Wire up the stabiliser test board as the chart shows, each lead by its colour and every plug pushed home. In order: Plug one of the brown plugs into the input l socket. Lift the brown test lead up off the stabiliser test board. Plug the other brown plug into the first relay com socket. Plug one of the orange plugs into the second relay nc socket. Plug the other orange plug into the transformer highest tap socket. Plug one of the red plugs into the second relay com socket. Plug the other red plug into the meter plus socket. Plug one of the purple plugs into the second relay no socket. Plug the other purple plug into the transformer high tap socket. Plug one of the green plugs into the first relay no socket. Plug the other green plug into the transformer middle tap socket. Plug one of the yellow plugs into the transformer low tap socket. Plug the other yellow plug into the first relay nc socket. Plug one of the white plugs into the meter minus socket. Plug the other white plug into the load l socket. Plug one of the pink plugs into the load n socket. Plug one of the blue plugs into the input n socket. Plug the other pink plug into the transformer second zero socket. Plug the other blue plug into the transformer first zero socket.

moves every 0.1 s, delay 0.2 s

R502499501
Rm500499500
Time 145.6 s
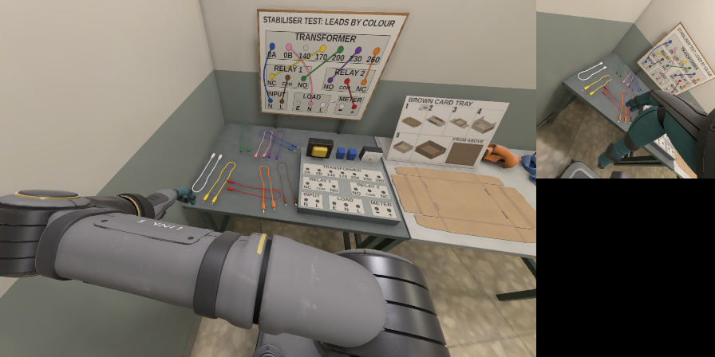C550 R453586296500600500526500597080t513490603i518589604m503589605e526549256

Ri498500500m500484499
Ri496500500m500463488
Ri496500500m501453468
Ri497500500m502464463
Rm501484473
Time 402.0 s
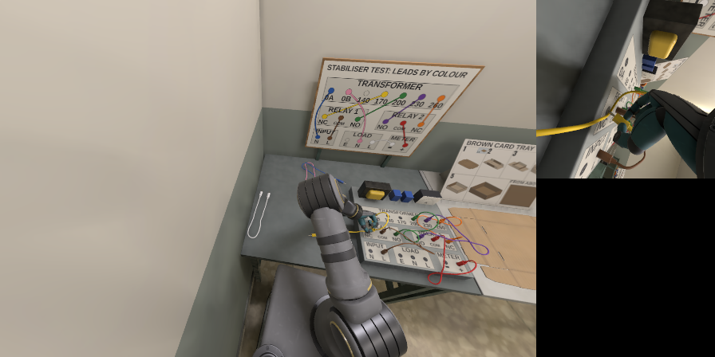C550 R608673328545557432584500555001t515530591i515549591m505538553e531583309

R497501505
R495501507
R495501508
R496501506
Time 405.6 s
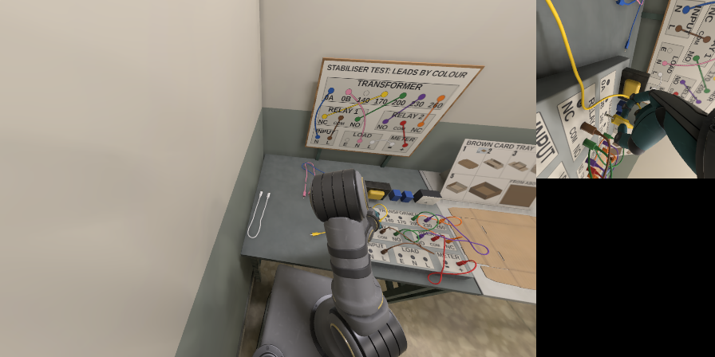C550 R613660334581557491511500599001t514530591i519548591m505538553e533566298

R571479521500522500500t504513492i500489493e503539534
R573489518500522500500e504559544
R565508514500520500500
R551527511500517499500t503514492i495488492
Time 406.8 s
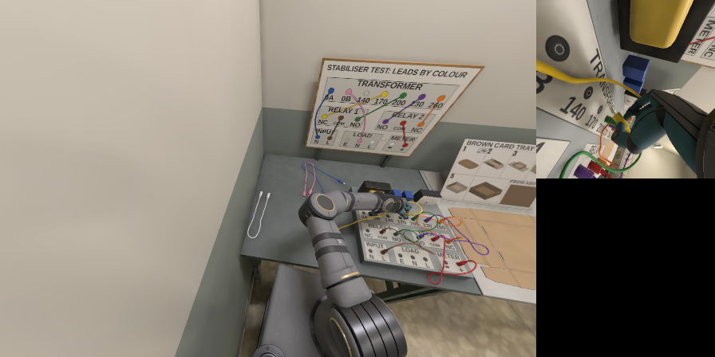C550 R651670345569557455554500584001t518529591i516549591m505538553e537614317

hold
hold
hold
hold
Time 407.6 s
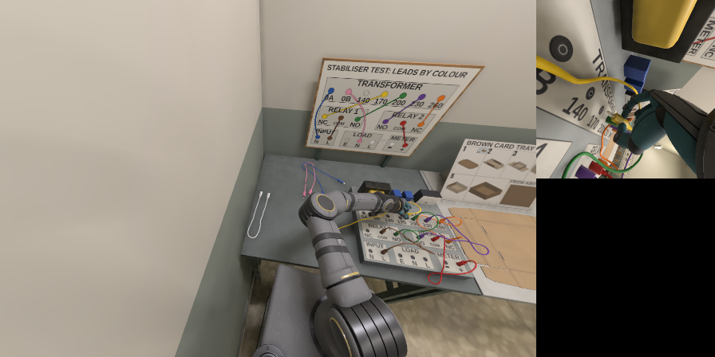C550 R651670345569557455554500584001t515530591i520549591m505538553e537614317

R501500500
R505502500
R510504499
R509506499
R505506500
R501505500
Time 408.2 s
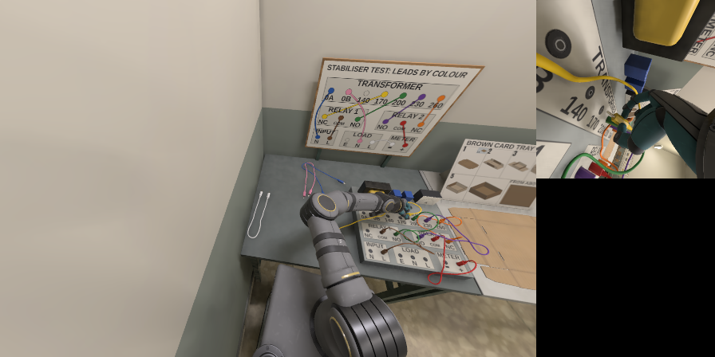C550 R652671345569557455554500584001t515530591i520549591m505538553e539614317

R500504500
R500503500
R500503500
R501502500
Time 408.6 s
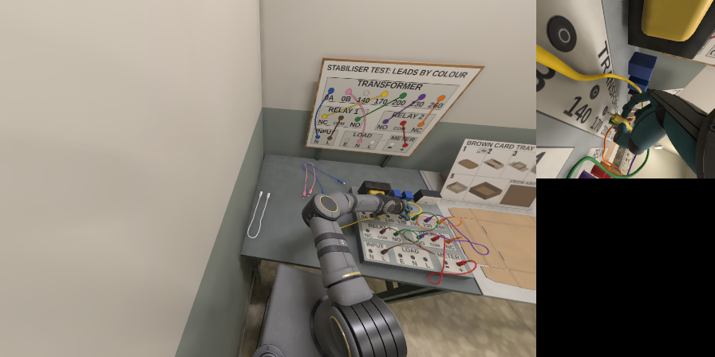C550 R654673345569557455554500584001t515530591i520549591m505538553e540616317

R501502500
hold
hold
hold
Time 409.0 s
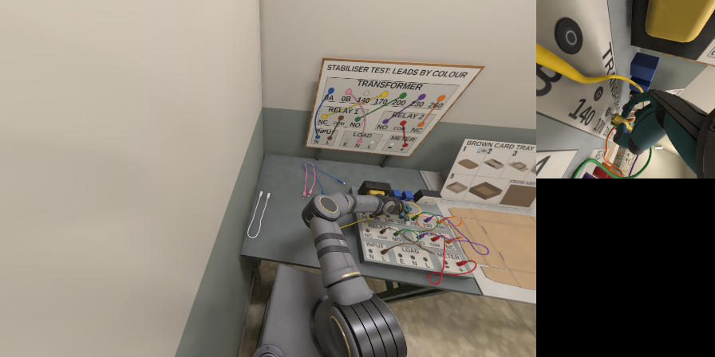C550 R654674345569557455554500584001t515530591i520549591m505538553e540617317

hold
R497499501
R494499502
R492499502
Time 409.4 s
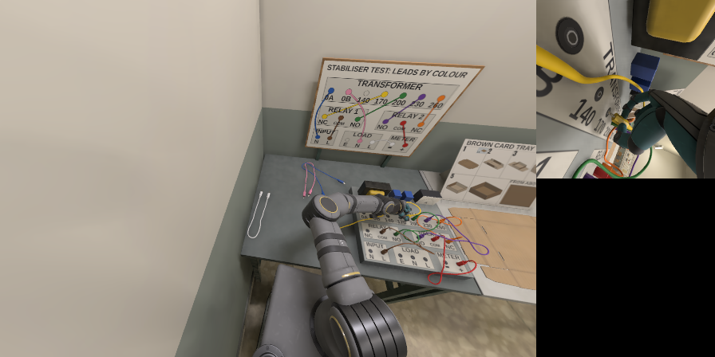C550 R654674345569557455554500584001t515530591i520549591m505538553e540617317

R491500502
R490501502
R490502503e493500498
R493503502500500501500e496498499
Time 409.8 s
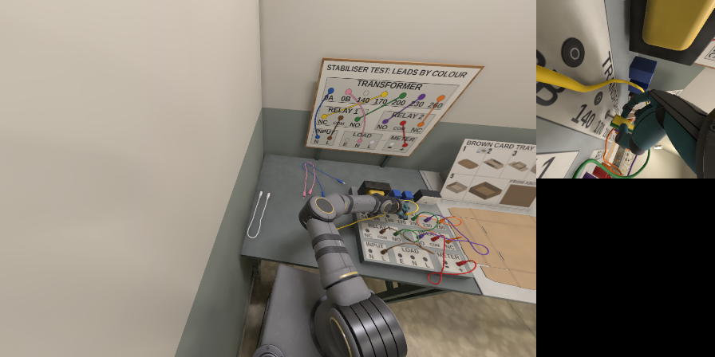C550 R651674346569557456554500584000t513531591i520549592m505538553e537618317

Rt506513493i498487492e498497500
hold
hold
hold
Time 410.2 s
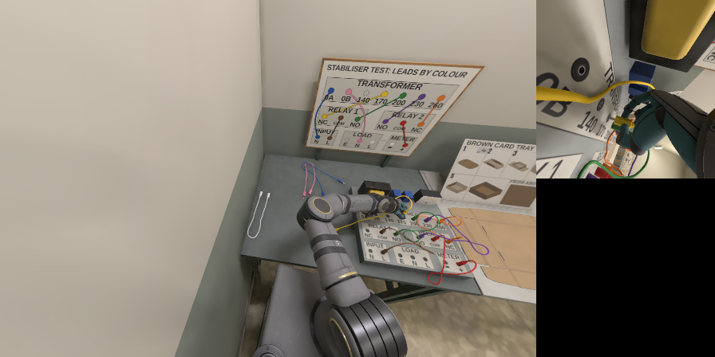C550 R649674346569557456554500584001t511531591i517550592m505538553e536618316

hold
R500501501
R500502500
R500504500
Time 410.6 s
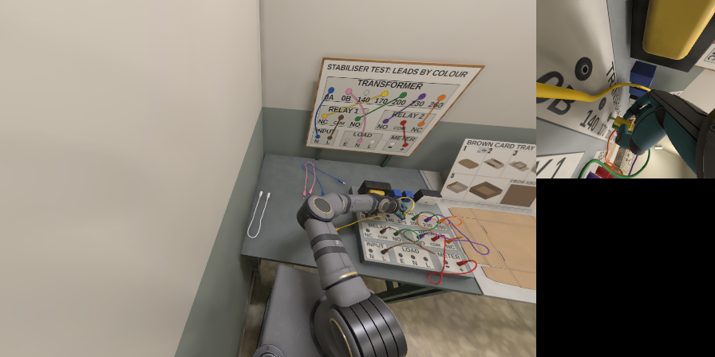C550 R649674346569557456554500584001t512530591i515550592m505538553e536617317

R499506500
R499507501
R500507501
R500508501
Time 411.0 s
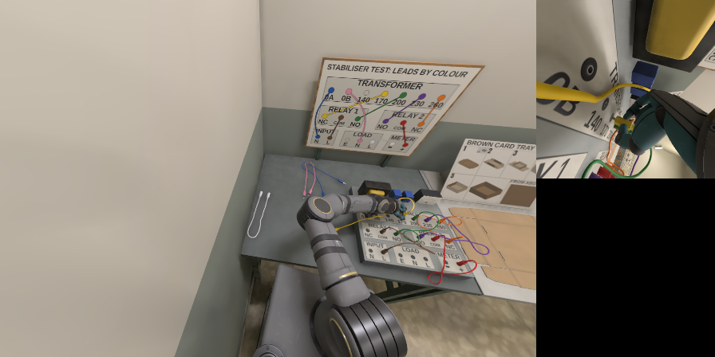C550 R649675346569557456554500584001t512530591i515550592m505538553e536618317

R500509500
hold
hold
hold
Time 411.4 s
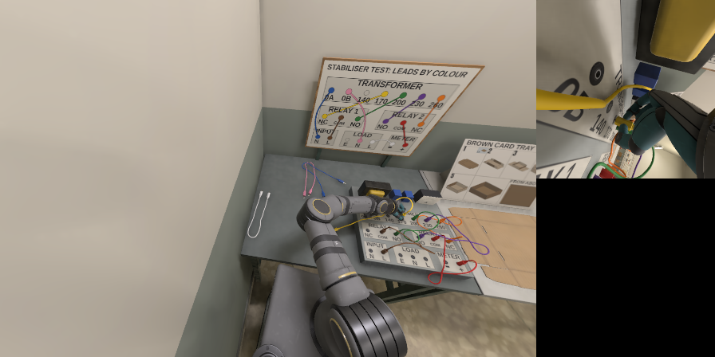C550 R649676346569557456554500584001t513530591i515550592m505538553e536619317

R500501500t503510494i502490494
R499500500t501504498i501496498
R499499500500500500500t500499500i500501500
Rt500499500
R500499500t500498500i500502500
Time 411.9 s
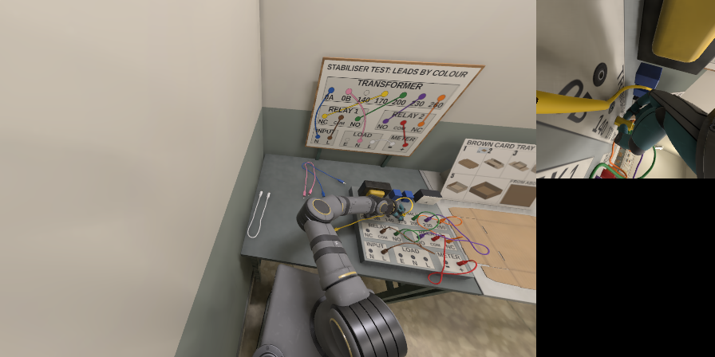C550 R649676346569557456554500584001t513530591i515550592m505538553e536619316

R500496501t500497500i500503500
R499485500t500494500i499506500m500500501
R498471499t501494500m500499505
R494456498502498503500m500500505
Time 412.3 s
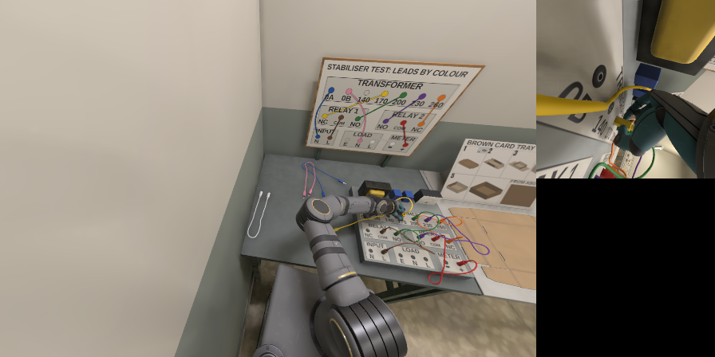C550 R648676346569557456554500584004t513528591i515552592m505538553e535619316

R489447497503496505500m500500505
R485446495505493509500m500500505
R483450494505491511500
R481452494506489513500
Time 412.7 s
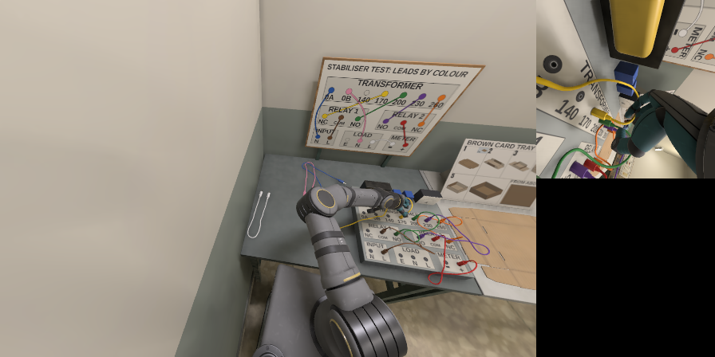C550 R646662346569560459552500586012t513522591i514557592m505537558e535602316

R474451494507487517500m500500501
R465451492508485521500m500500501
R454460490508483524500e524439419
R446473488508481526500t501500499e523456421
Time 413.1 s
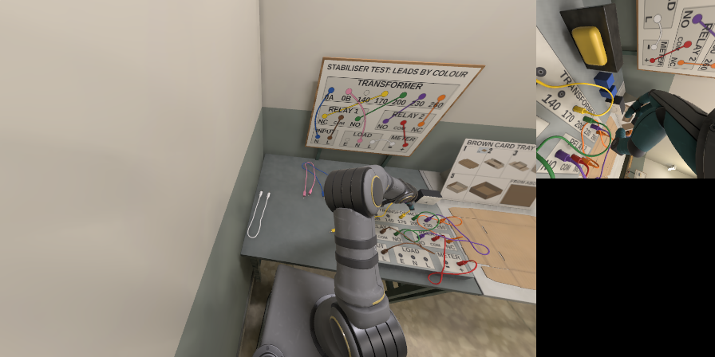C550 R638645344563573472540500592012t514522591i514557592m505537561e543566300

R442488488506481527500e520472433
R442501489504481527500
R443516490502481527500
R446528491501480528500
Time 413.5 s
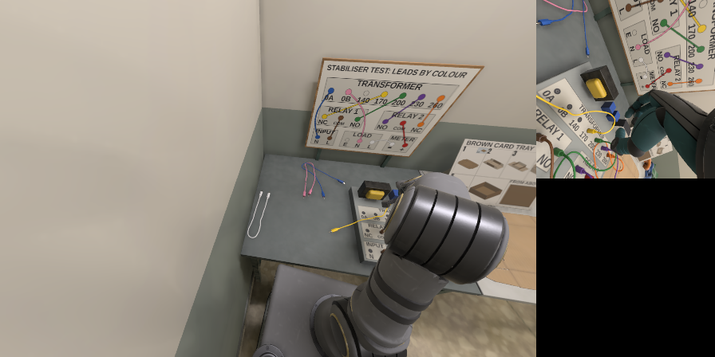C550 R619635341541591492518500598012t514522590i514557592m505537562e551549272

R452540493500480528500
R459550494498481528500
R467557496497483526500
R473559497496485523500
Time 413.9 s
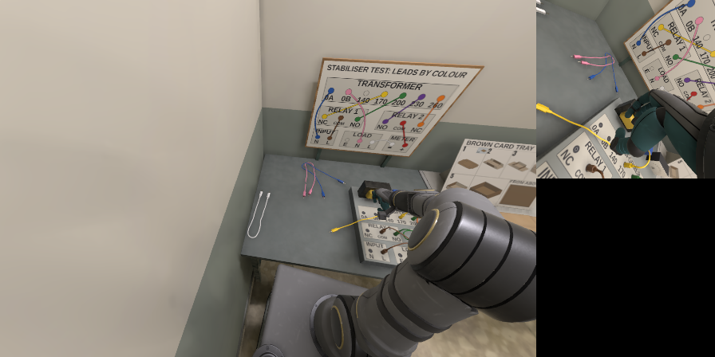C550 R599643338511599500493501600012t514522590i514557592m505537562e554548269

R479555497497488519500
R483548497497490514500
R487539497498494508500
R489530498
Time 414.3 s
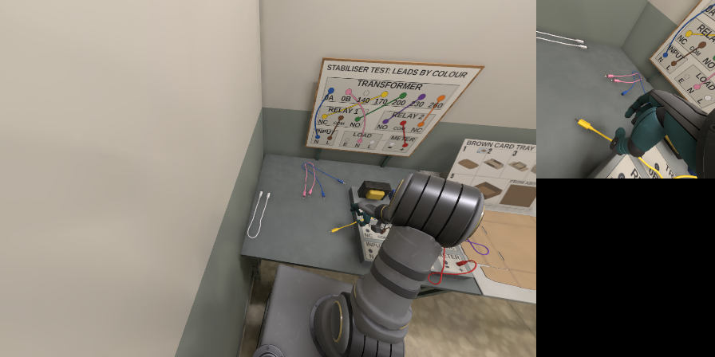C550 R587664336483598495473500596012t514522590i514557592m505537562e562558288

R493518499
R497508499
hold
hold
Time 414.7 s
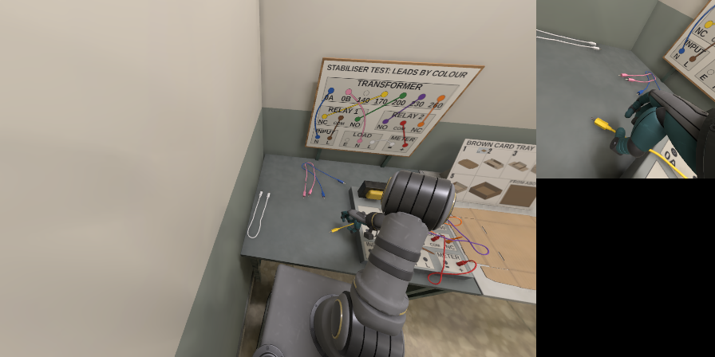C550 R582675335476597492468500595012t514522590i514557592m505537562e566566296

hold
R489508499498501506500
R476516497497502511500
R467523496495503516500
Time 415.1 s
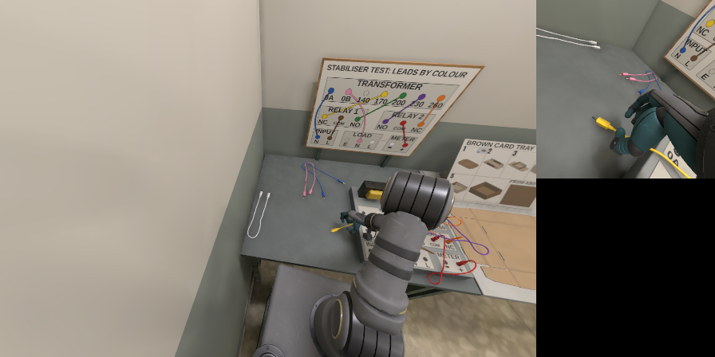C550 R582676335476597492468500595012t514522590i514557592m505537562e566566296

R465525496495504517500
R472526496496503514500
R481524497498502509500
R490519498
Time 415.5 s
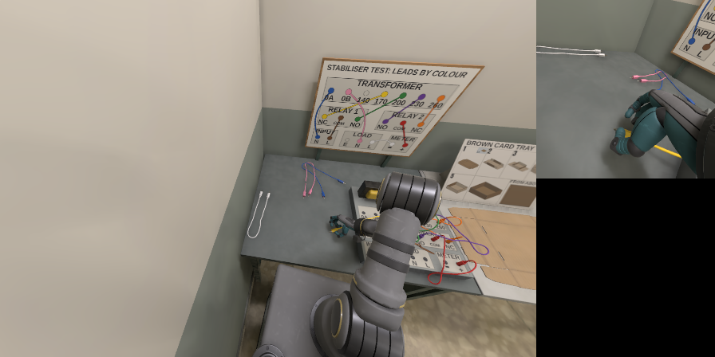C550 R570684333458590488472500596012t514522590i514557592m505537562e568572301

R496512500
R502507501
R507503502
R512502503
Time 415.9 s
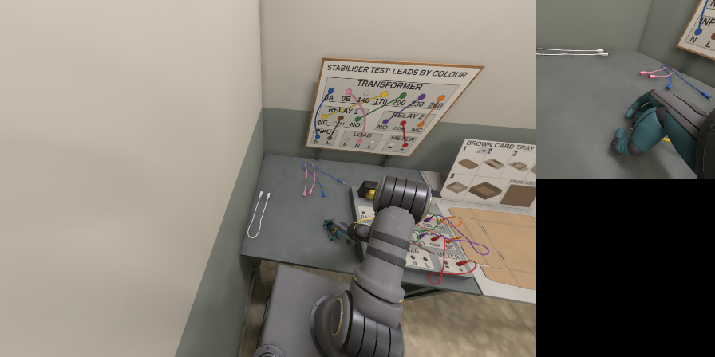C550 R566691333453587487473500596012t514522590i514557592m505537562e570578304

R516501504
R518501505
R518500504
R515501504
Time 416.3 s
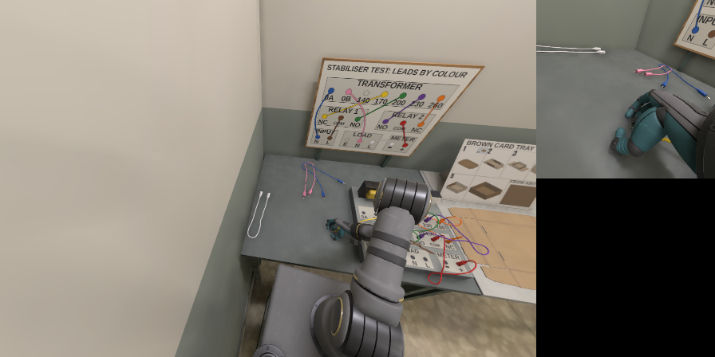C550 R570691334453587487473500596012t514522590i514557592m505537562e572580305

R511501503i500501500
hold
hold
hold
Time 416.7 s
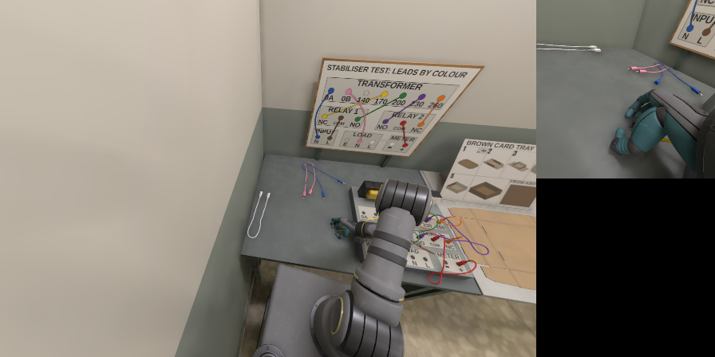C550 R575691335453587487473500596012t514522590i514557591m505537562e574582305

hold
hold
R499492500t499500501
R499484500
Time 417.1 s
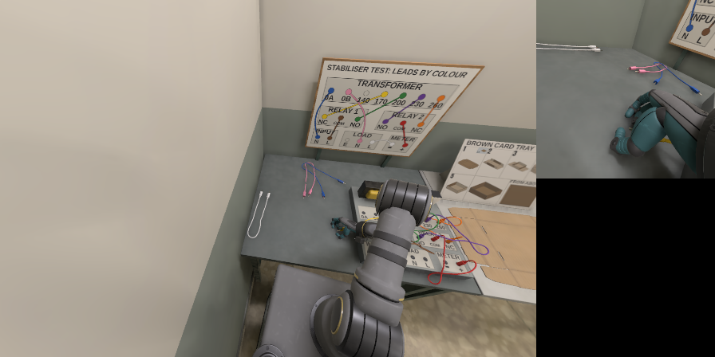C550 R575691335453587487473500596012t515522590i515557591m505537562e574582305

R505475500
R515471501
R528467501
R535467501
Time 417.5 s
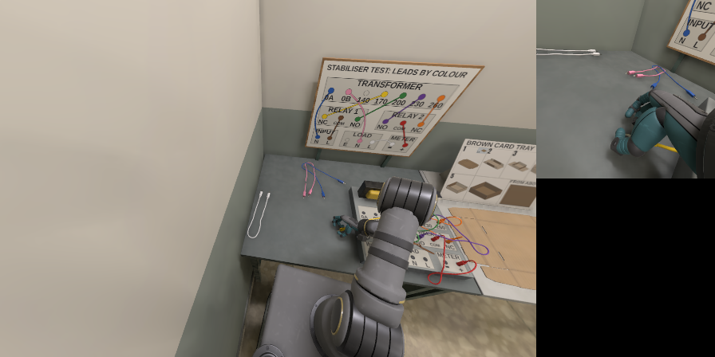C550 R576685335453588487473500596013t514522591i514558592m505537562e573578303

R528476501
hold
hold
hold
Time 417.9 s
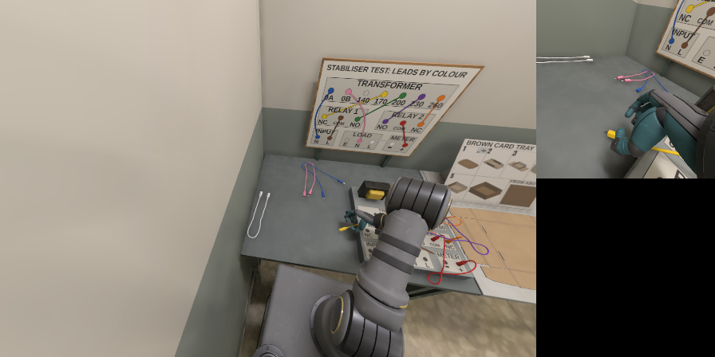C550 R586675336453587487473500596013t514522591i514558592m505537562e573574300

hold
R499505501501502494500
R497511501503504488500
R495514501504505483500
R495514500504505482500
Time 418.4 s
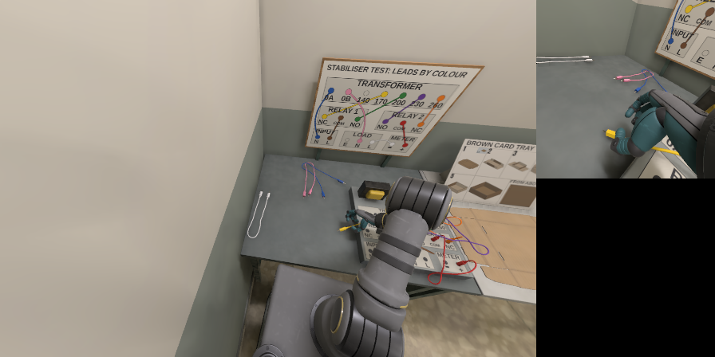C550 R587676336455588488474500596013t514522591i514558592m505537562e573574300

R496514500504505482500
R497514500503505483500
R497516499502504486500
R498518500501503490500
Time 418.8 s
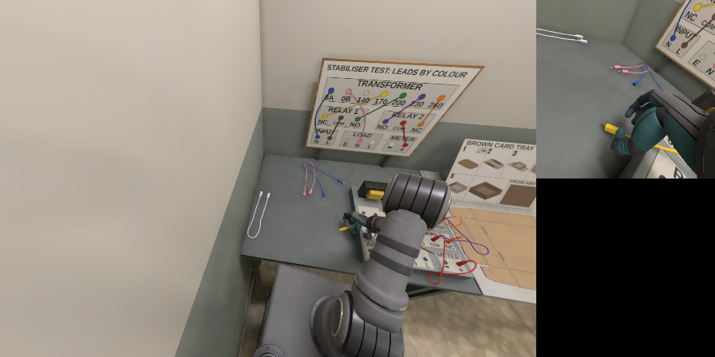C550 R586681337474596495480500598013t514522591i514558592m505537562e569570299

R499517500e497510510
R500514500
R500508500
hold
